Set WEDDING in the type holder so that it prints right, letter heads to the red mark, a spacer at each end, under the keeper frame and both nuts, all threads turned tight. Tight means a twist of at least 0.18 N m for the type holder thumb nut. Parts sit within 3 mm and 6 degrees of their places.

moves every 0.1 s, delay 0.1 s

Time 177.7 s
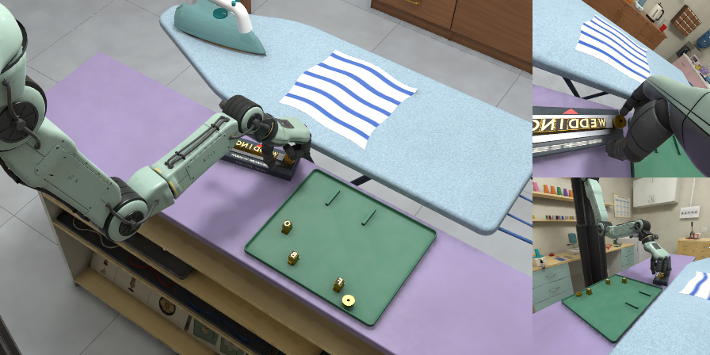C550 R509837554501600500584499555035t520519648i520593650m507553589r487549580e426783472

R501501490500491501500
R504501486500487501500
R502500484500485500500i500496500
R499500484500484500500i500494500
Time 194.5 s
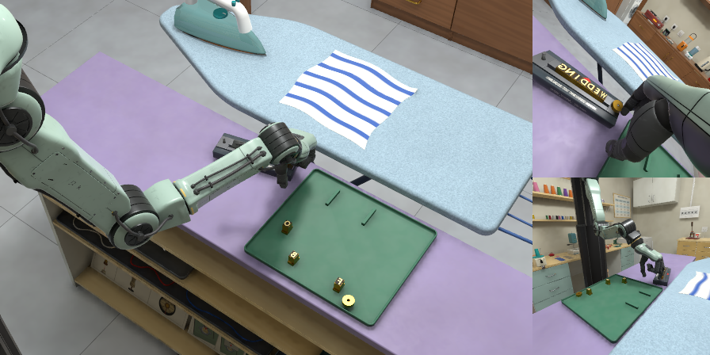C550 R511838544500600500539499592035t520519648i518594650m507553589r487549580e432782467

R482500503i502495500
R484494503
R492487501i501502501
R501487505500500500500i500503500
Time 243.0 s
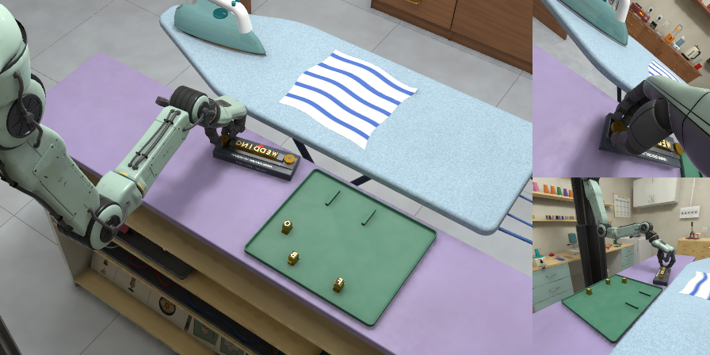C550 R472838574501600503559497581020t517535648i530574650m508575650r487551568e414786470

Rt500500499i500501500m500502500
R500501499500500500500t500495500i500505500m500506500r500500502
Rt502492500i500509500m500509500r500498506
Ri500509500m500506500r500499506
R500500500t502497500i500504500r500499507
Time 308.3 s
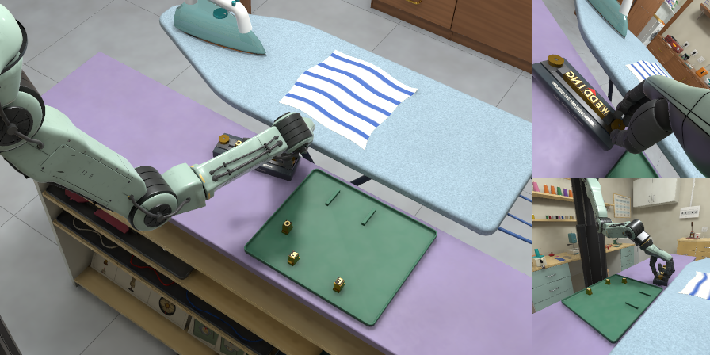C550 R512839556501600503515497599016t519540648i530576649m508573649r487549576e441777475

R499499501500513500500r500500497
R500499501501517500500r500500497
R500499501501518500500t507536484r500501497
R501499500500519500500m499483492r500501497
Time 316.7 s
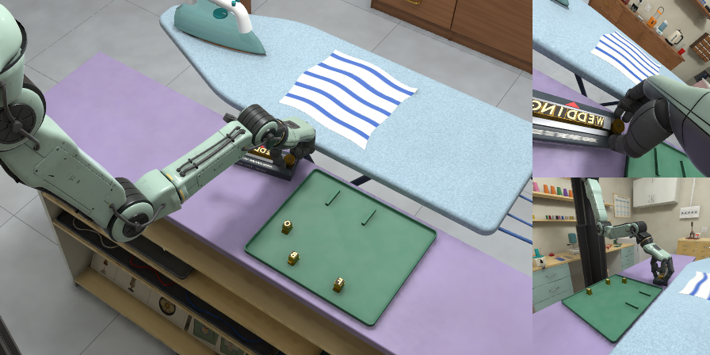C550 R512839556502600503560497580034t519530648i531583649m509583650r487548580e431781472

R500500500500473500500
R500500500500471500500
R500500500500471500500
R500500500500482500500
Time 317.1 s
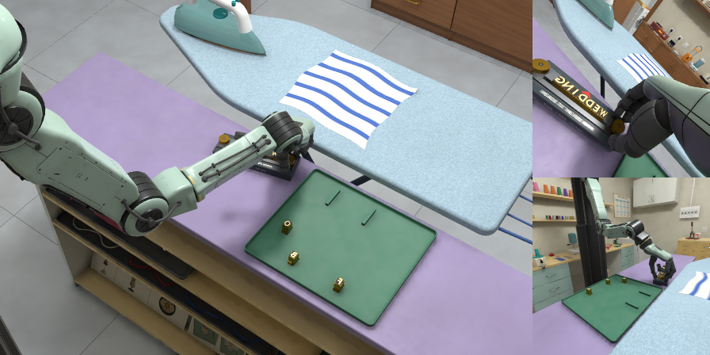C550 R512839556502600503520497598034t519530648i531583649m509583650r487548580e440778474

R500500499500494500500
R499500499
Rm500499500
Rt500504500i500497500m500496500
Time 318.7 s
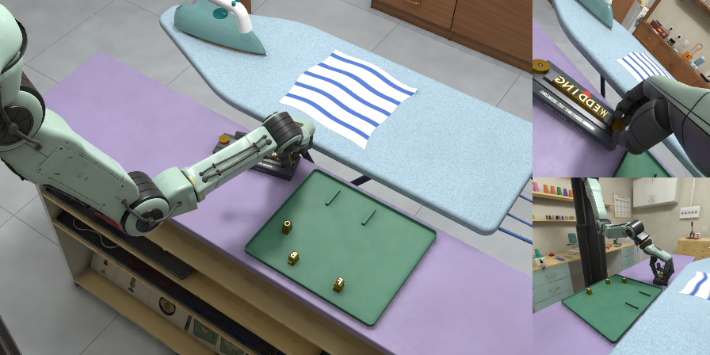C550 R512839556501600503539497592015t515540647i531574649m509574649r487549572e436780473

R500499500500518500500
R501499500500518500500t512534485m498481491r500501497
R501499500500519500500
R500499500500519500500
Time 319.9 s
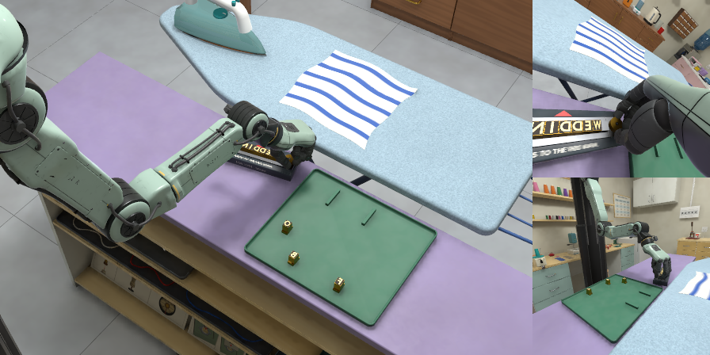C550 R513839555502600503584497555007t514543646i530577649m507561643r487552567e427782473

Rt505510497i499493498m500504502
Rt499499500i500499500m501506503
Rt499499500i499500500
R498499505t499499500m501507503
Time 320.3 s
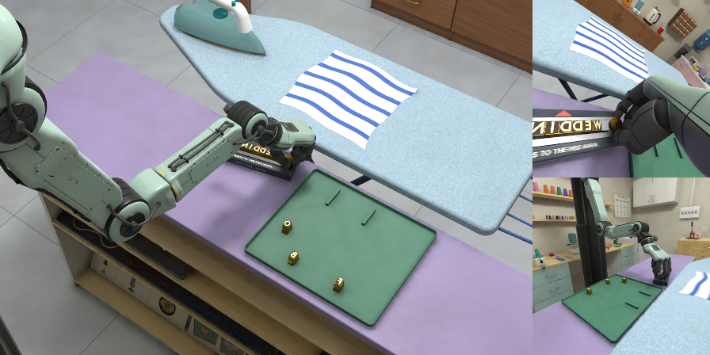C550 R513839555502600503584496554010t513540647i530578650m507562644r487552567e427782473

Ri500500499
Rt500498499i500502499m500509503
Rt502492500i500507500m501517505r500499503
Rt505488501i500509500m501524506r500498506
Rt506491502i501506501m501527507r500499506
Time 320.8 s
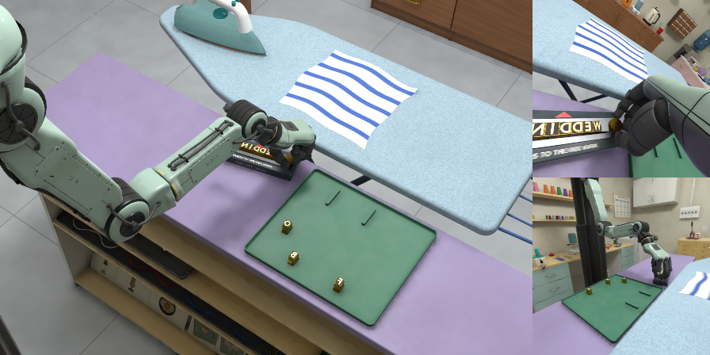C550 R513838555503600503584496554021t514535647i530582649m507568644r487551569e427782473

R499503502500498500500t504496502i501501501m501515504r500499507
R500500500500490500500t502500501m500500501r500499506
R501500498499480500500i500497500m500494500r500498505
R501499498499475500500m500494499r500499503
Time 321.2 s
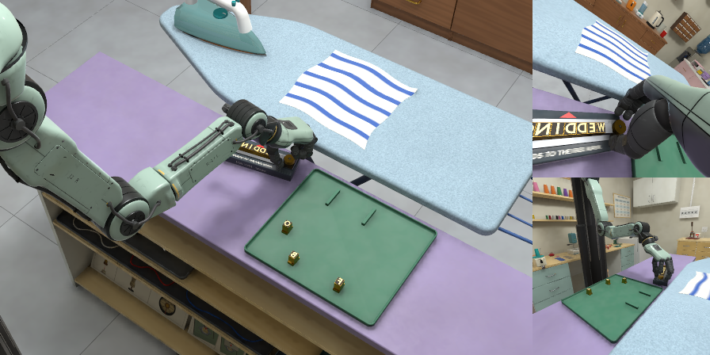C550 R512839557502600503577496563039t518529649i531585650m508588651r487550577e429782473

R500500499500473500500t501500500r500499502
R500501500500473500500i500499500
R500500501500472499500
R500499500500471499500
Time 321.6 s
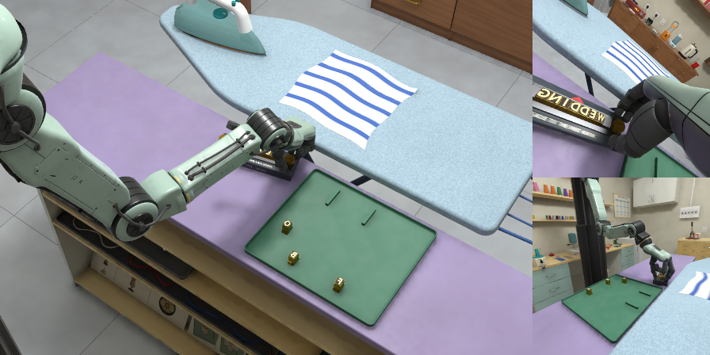C550 R512839556502600503546497589035t519529649i531583650m509583650r487548580e435780473

R500500499500472500500
R500500500500482501500
hold
hold
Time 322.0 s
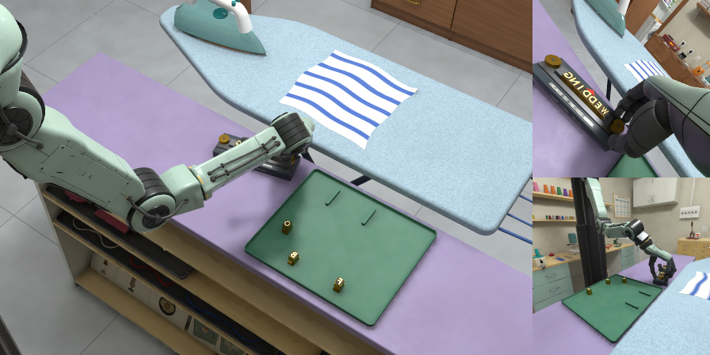C550 R512839556502600503515496599035t519529649i531583650m509583650r487548580e441777475

R499499500500500500500t500501500i500498500m500498500
Rt500505500i500494500m500495500
Rt500508500i500491500m500492500
Rt500510500i500489500m500490500
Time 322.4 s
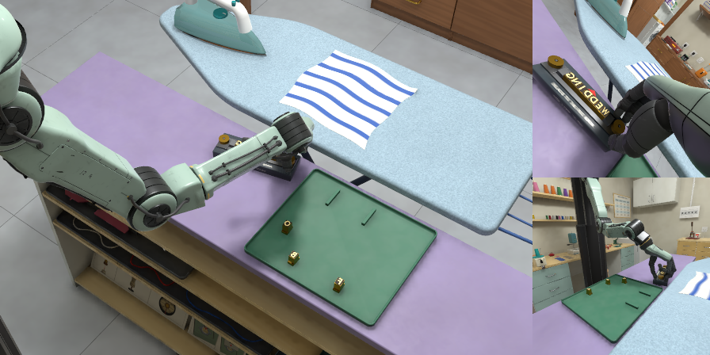C550 R512838556502600503515496599029t519532649i531579650m509580650r487548580e441777475

Rt500510500i500494500
Rt500498500i500500499m500495500
Rt501514496i498491497m499494497r500500498
Rt503528489i497483494m499488493r500500496
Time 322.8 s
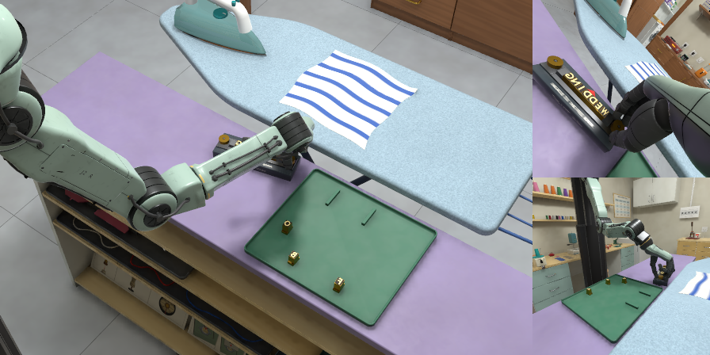C550 R512838557502600504515496599019t519536649i531575650m508574651r487548579e441777475

R500501499500501500500t505538483i497478492m498483490
R500501499500508500500t505538483i497479492m499484492r500500496
R499500500500515500500i496478492m499484493r500500497
R499500500500517500500t505537484r500500497
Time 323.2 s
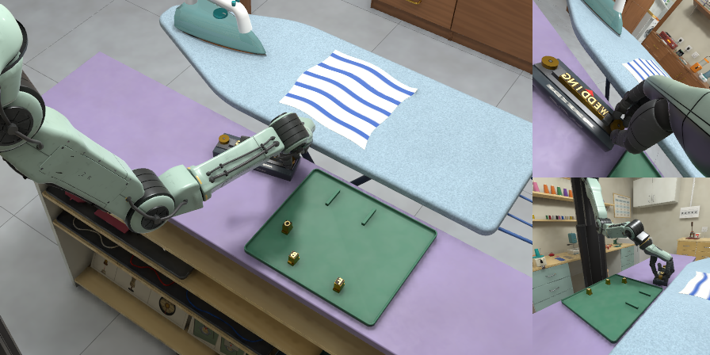C550 R512838556502600504527496596015t518539648i532574650m507572649r487548574e438778474

R499500500500518501500r500501497
R500500500500518501500
R501500500500518500500t510534486i496481493r500501497
R501500499500519500500t512533486i497483493m500483492r500501497
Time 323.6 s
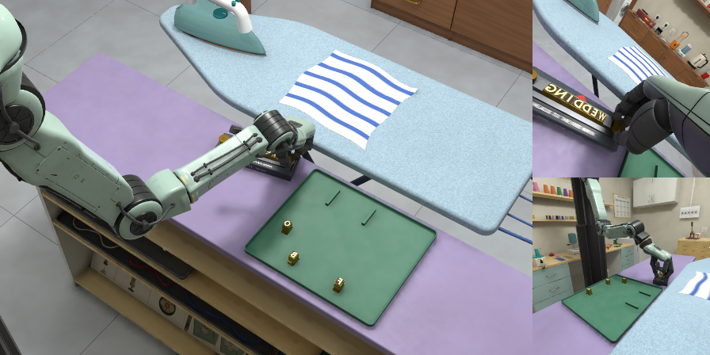C550 R512839556501600504551496586014t513539648i531572650m507573649r487549571e433781472

R500500500500519500500t512531488i497483494m500484493r500501497
R499500501500518500500t512530488m500488494r500501498
R499500501500518500500t513528489m500489495r500502499
R499500501500518501500t514527490
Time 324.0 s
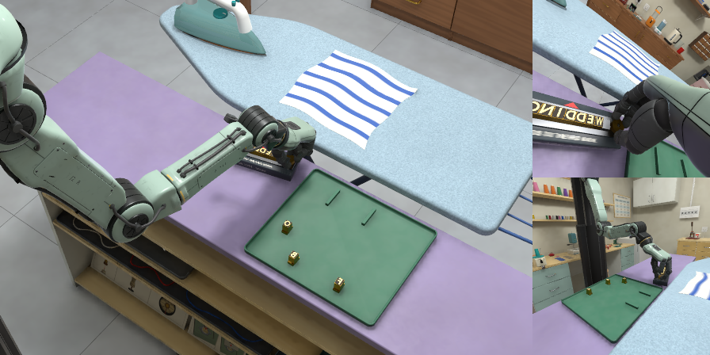C550 R512839556502600504573496568012t512540647i533572650m508571649r487551568e429782472

R499500501500517501500t515527490m500490495
R500500501500511500500t516526491i495484494
hold
hold
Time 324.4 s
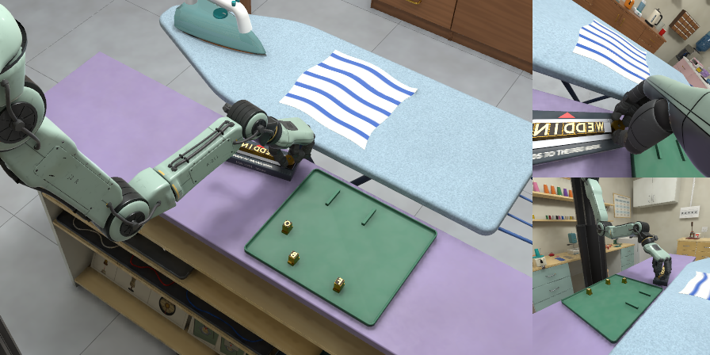C550 R512839556502600504583496556014t517539648i532572650m508573649r487552568e427782473

R501500500
Rt509521493i497488496m499490496
Rt503507498i499496499m500497499
Rt499500500i500501500m500501500
Rt500499500
Ri500501500m500501500
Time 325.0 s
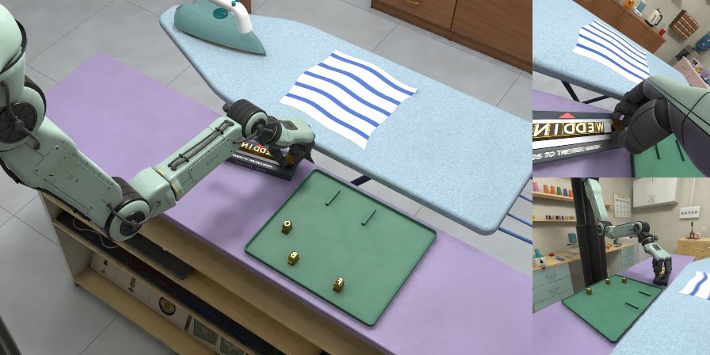C550 R512839556502600504583496556017t517537648i533573650m508574649r487552568e427782473

R500500500500501500500t501500500i499501500m500501500
Rt501498500i499502500m500503500
Rt501494500i499508499m500507500r500498503
Rt502491500i499511499m500509500r500499506
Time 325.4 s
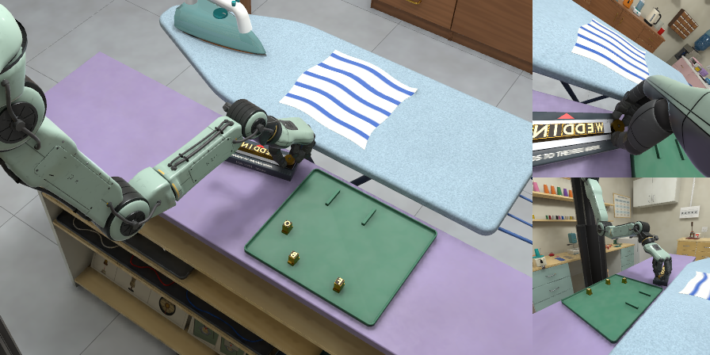C550 R512838556502600504584496555022t517535648i532576651m508576649r487552568e427782473

Rt502494500i499508499m500506500r500499506
Rt501498500i499502500r500499507
Rr500498505
R500500500500498500500r500498505
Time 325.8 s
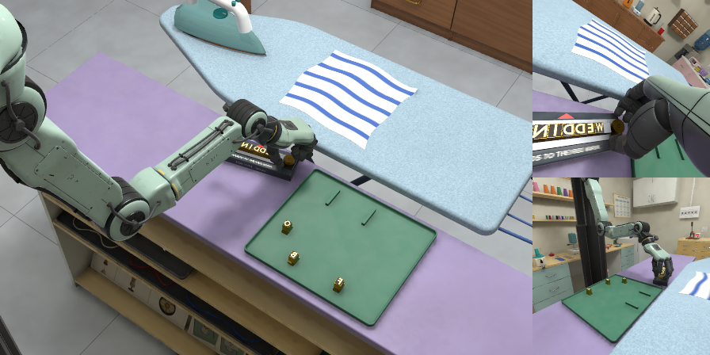C550 R512839556502600504584496555036t519529648i531584650m508583649r487550576e427782473

R500500500499489500500
R500500500499479499500
R500500500500475499500
R500500499500474500500
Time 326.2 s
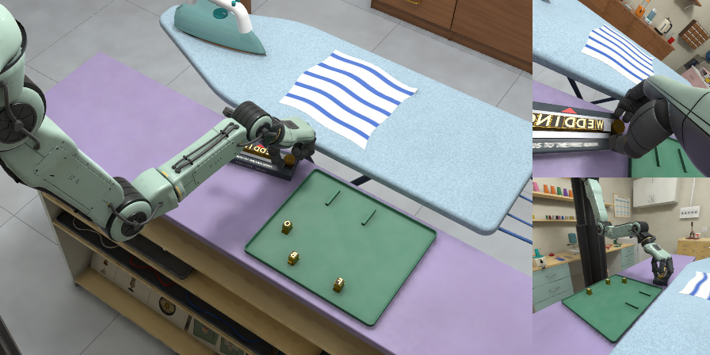C550 R512839556502600503570496571035t519529648i531583650m508583649r487548580e430782472

R500500499500473500500
R500500500500472500500
R500500500499471500500
R501500500500473500500
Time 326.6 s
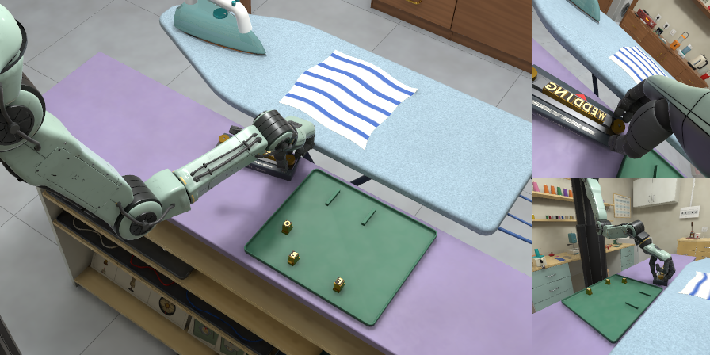C550 R512839556502600503534497594035t519529648i531583650m508583649r487548580e438779474

R500500500500484500500
R500500499500495500500
hold
Rt500501500i500498500m500499500
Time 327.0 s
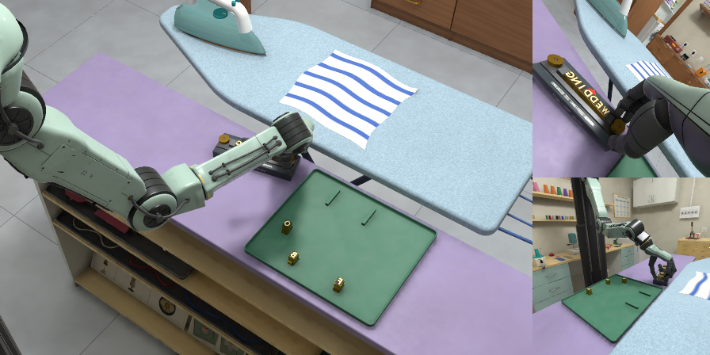C550 R512839556502600503515496599035t519529648i531583650m508583649r487548580e441777475

Rt500505500i500495500m500495500
Rt500508500i500492500m500492500
Rt500510500i500490500m500490500
Rt500510500i500490500m500490500
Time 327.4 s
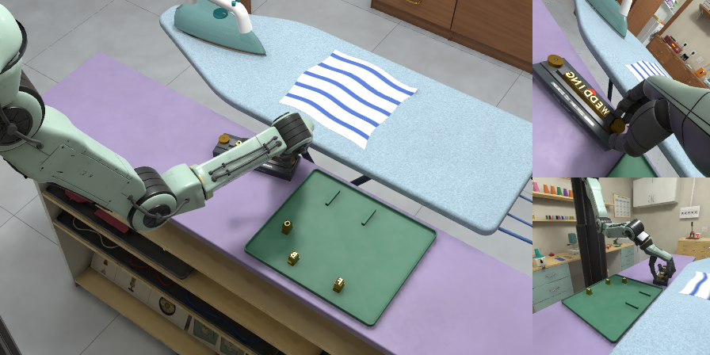C550 R512839556502600503515497599024t519535648i531578650m508577649r487548580e441777475

Rt501502499i499499499m500501499r500500499
Rt502517494i498492496m500496496r500501497
Rt504531487i497486493m499489493r500500496
R500500500500501500500t505534485i498482493m499486493
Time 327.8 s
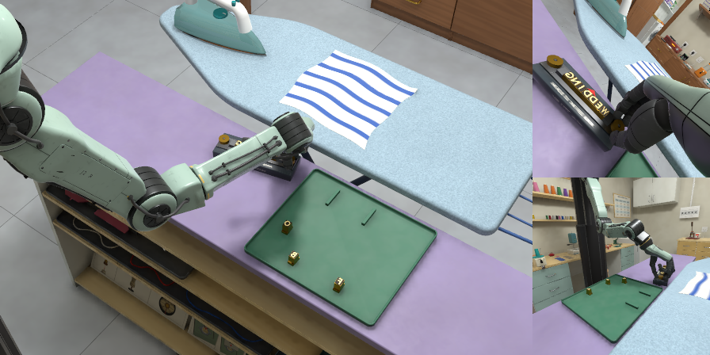C550 R512839556502600503515497599018t519539648i530576650m508574648r487549578e441777475

R499499501500508500500t505534485i498479493m499484494r500500497
R499499501500515501500r500500497
R499499501501518501500r500500497
R499499501500518500500i496481493r500501497
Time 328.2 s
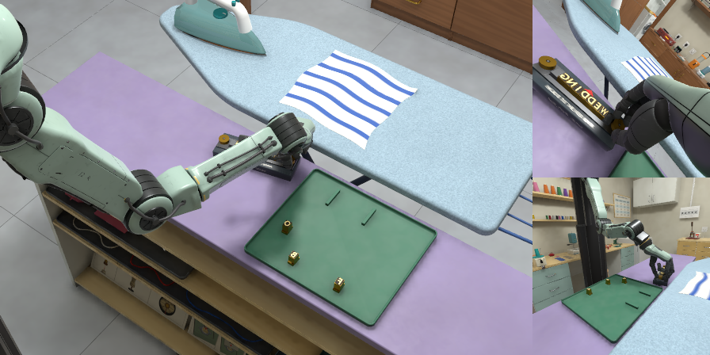C550 R512839556501600503530497595015t517540647i532574649m507573648r487549574e437779473

R500499501500518500500t508534485r500501497
R500499500501519500500
R500499500501519500500t512535485i496484494m500484492r500501497
R500499501500518500500
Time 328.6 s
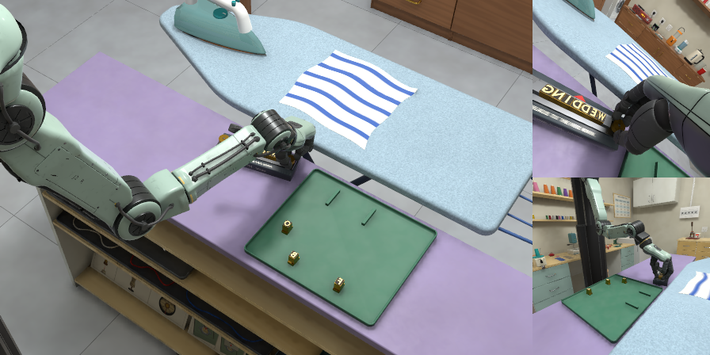C550 R512839556501600504555496583013t514541647i532573649m507572648r487550570e431781472

R500499501500519500500
R499499501500519500500t514533485i495482493m499487494r500502498
R499499501500518500500
R499499501500517500500t517533486
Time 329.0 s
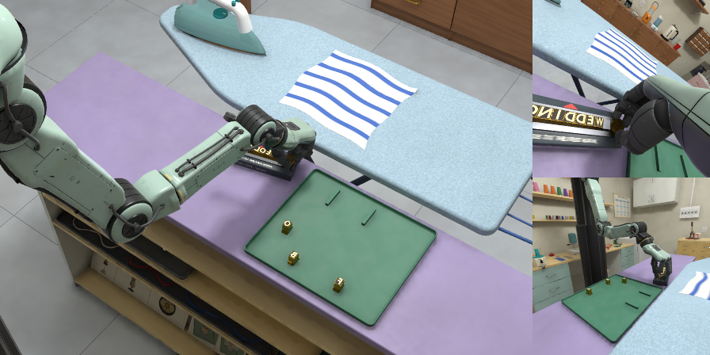C550 R512839556502600503576496565011t511542646i532573649m508571648r487551568e428782472

R500498501500511500500
Rt521533486i496481493
hold
Rt522533485
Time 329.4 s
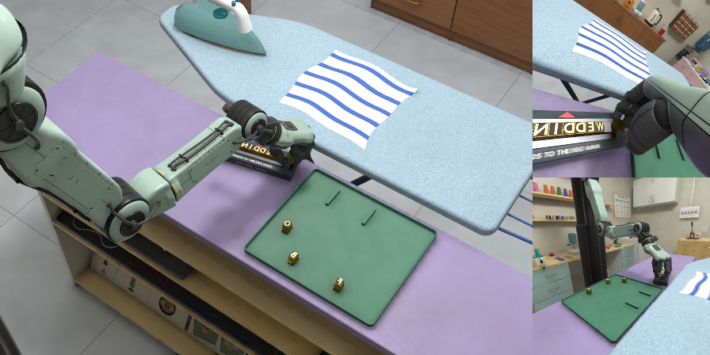C550 R512839556502600503583496556012t510541646i533573649m507572648r487552567e427782473

Rt516524492i496487495m500490496
Rt505507499i498496499m500497499
Rt499500500i499500500m500501500
Rt500500499i500501500
Rt501500500i500501500m500501500
Rt502500500i500501500m500501500
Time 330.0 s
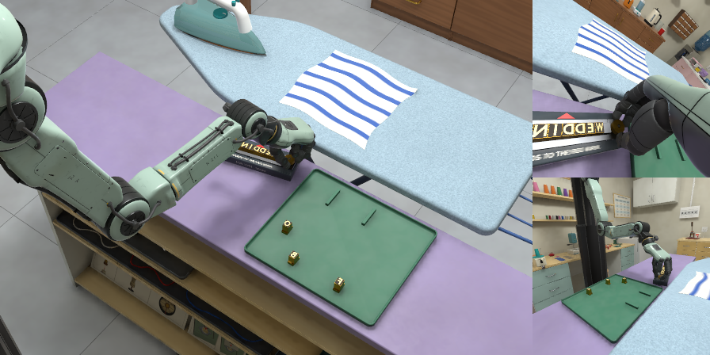C550 R512839556502600503583496555017t508538646i532575650m507573649r487552567e427782473

Rt502498500i500503500m500503500
Rt505492500i499508499m500509500r500498504
Rt509489502i499509500m500510501r500498506
Rt509492502i499505500m501506501r500499506
R500501499500497500500t505497502r500499507
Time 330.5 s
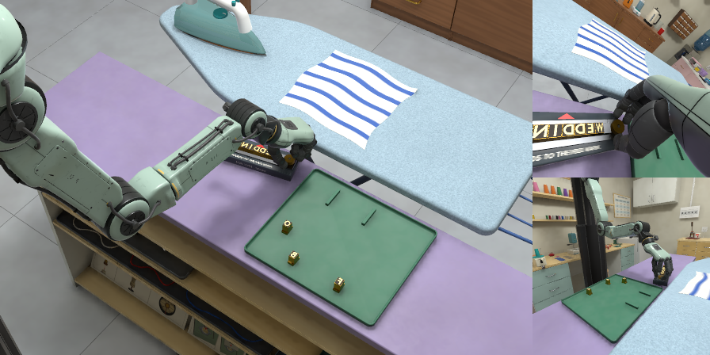C550 R512838556502600503584496555034t515530648i531583650m507583649r487550572e427782473

R500501499500488500500t502500500r500499506
R500500500500479500500t501501500r500498505
R500499500500474500500r500499503
R500500500499473499500
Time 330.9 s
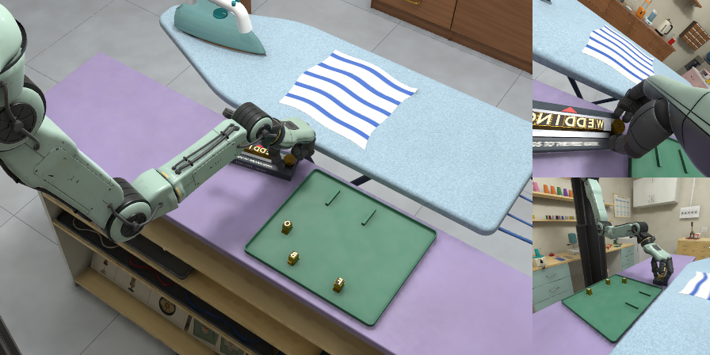C550 R512838556502600503569496572035t519529648i531583650m508583649r487549579e430782472

R500501500499473499500
R500500500500473500500
R500500499500471500500
R500500499500474500500
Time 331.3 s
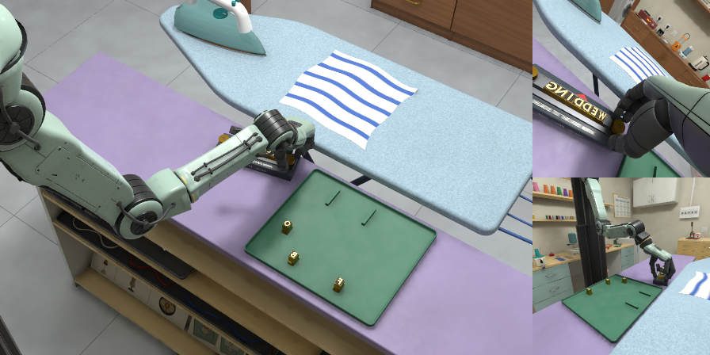C550 R512839556502600503534497594035t519529649i531583650m508583649r487548580e438779474

R501499500500485500500
hold
R499500500
Rt500502500i500499500m500498500
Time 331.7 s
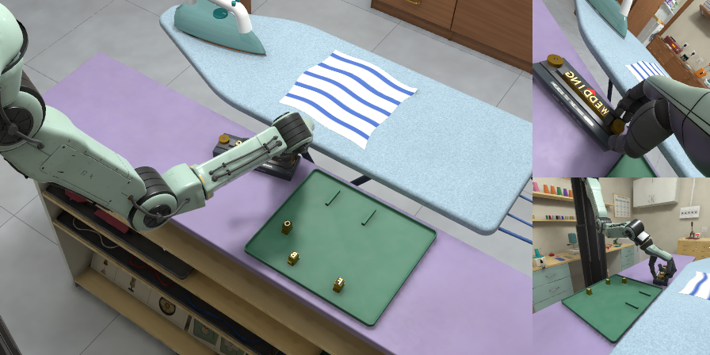C550 R512839556502600503515496599035t519529649i531583650m508583649r487548580e441777475

Rt500506500i500495500m500495500
Rt500509500i500492500m500492500
Rt500510500i500489500m500490500
Rt500505500i500495500m500496500
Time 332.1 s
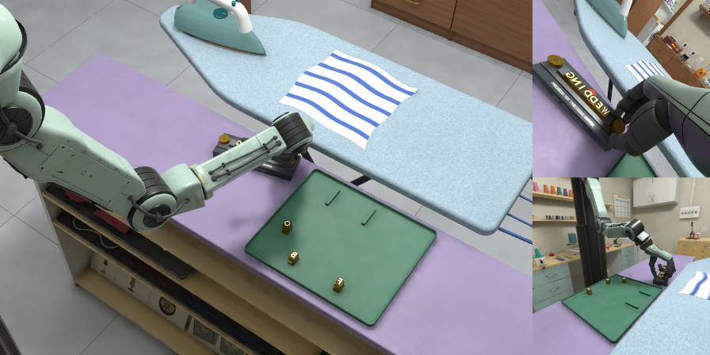C550 R512839556502600503515496599022t519536649i531577650m508577650r487548580e441777475

Rt501509497i499497498m500498498r500500498
Rt503524491i497490496m499492495r500500496
Rt505537483i497483493m499485492
R500499500500502500500t505535485r500500496
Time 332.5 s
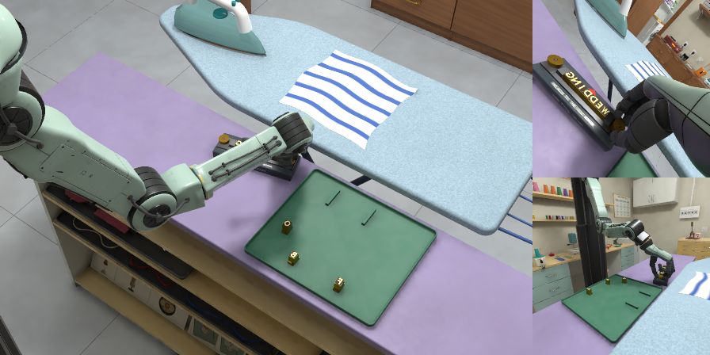C550 R512839556502600503515497599017t519539648i530576649m508574648r487548577e441777475

R500499501500509501500t505535485i497480493m499484493r500500497
R499499501500515501500r500500497
R499499501500518500500r500501497
R500499501500519500500i498482494r500501497
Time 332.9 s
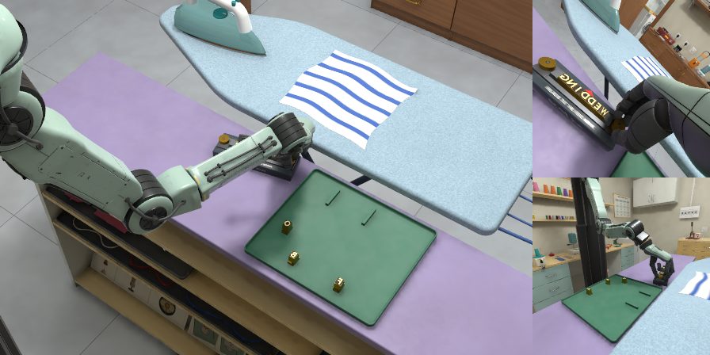C550 R512839556501600503531497595015t516540648i530574649m507574648r487549573e437779473

R501499500501518500500
R501499500501518500500t511535484i497484494r500501497
R501499500500519500500
R500499501500518500500
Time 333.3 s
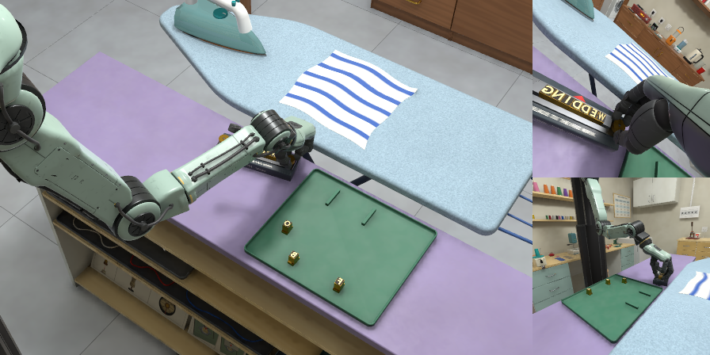C550 R512839556501600503556496583013t514541647i532574649m507572648r487550569e431781472

R499499502500518500500t513534485i496482493m500487494r499502499
R499499502500519500500
R500499501500519500500
R500499501500516500500t517534485
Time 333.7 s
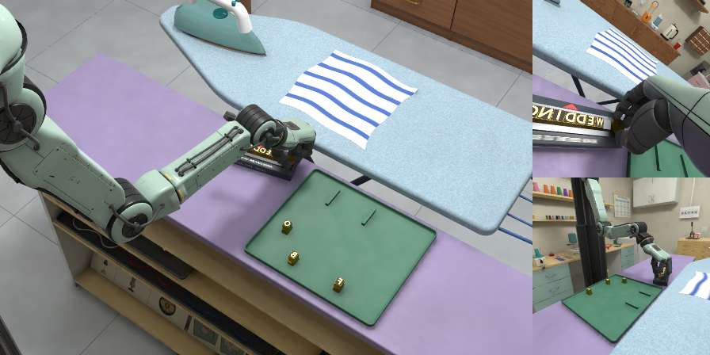C550 R512839556501600504577497564012t510542646i531574649m507571648r486552568e428782473

R500499501500510500500
Rt520534485i497481493
hold
Rt521534485
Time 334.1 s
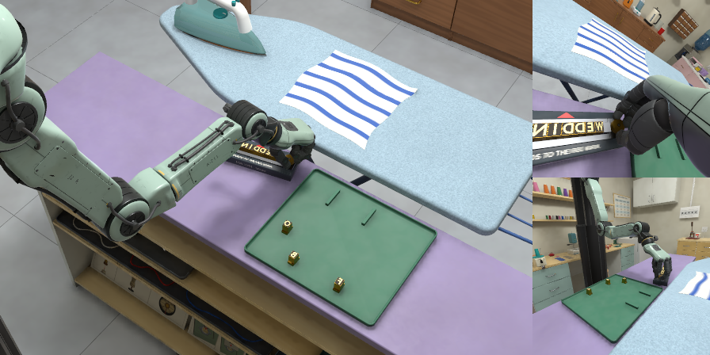C550 R513839556502600504584496555012t510542646i532574649m507570648r486552568e427782473

Rt514523492i497487496m500492497
R499499502t503506499i498497499m500498499
Rt499500500i499500500m500501500
Rt499500500i499501500
Rt500500499m500501500
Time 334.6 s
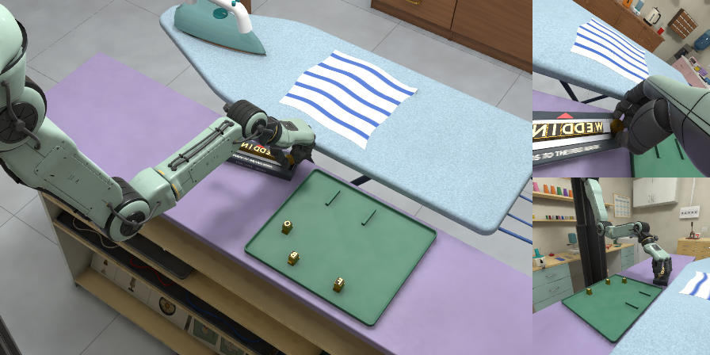C550 R513839556502600504584496555016t509539647i532576650m507572648r486552568e427782473

Ri500501500m500501500
Rt502498500i500504500m500503500
Rt506491501i500508500m500509500r500498504
Rt510489502m500512501r501497508
Rt509491501i499504500m501508501r501497508
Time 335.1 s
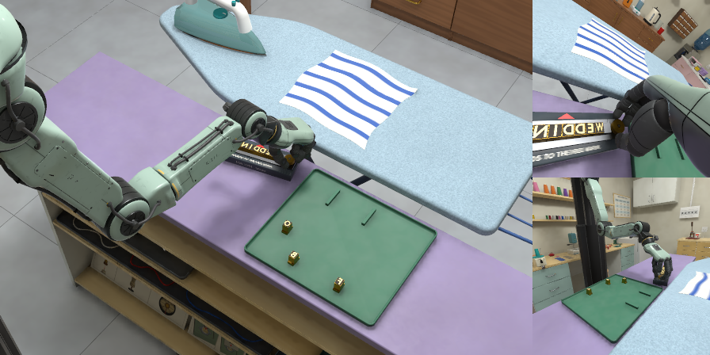C550 R512839556502600504584496555028t513534647i532582650m507578648r486551570e427782473

Rt505497501i499500500m501502501r500499506
Rt501501501r500499504
R500500499500496500500r500500503
R500500500500486500500t500501500
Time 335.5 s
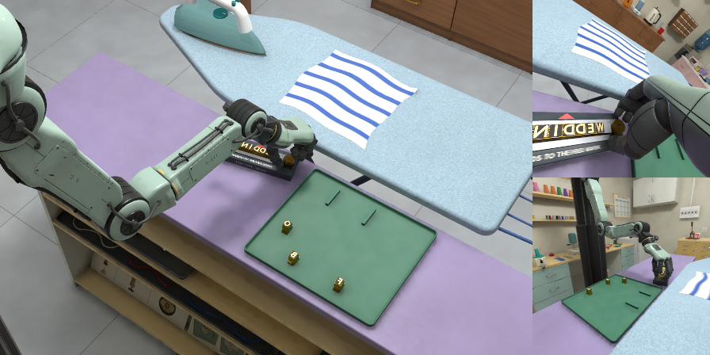C550 R512839556502600503583497555036t519528649i531583650m508583650r486548578e428782473

R500500500499478499500r500500501
R500500500500475499500
R500500499500474500500
R500500499500473500500
